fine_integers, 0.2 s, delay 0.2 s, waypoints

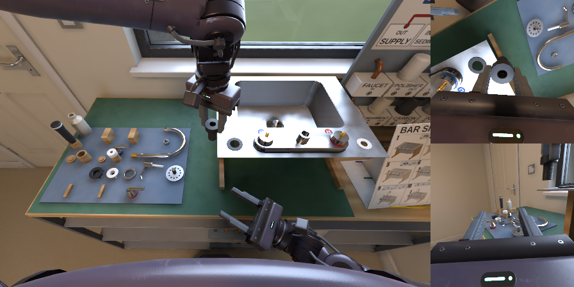R 288 -39 184, 46 86 20, 88 -47 0, 57. L 455 5 294, 0 1 -100, 49 87 1, 38. Base. Head 0 53. Camera 128 -2 647, 60 0 -80, 0 -100 0
28755,-3850,18360,-13791,-8238,-16812,5736,45463,503,29420,-7997,-30308,-193,3812,0,0,0,6,9248

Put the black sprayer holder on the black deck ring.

28755,-3849,18365,-13865,-8146,-16911,5736,44646,-5821,30233,-8014,-30332,-34,10,0,54,2,38,9142
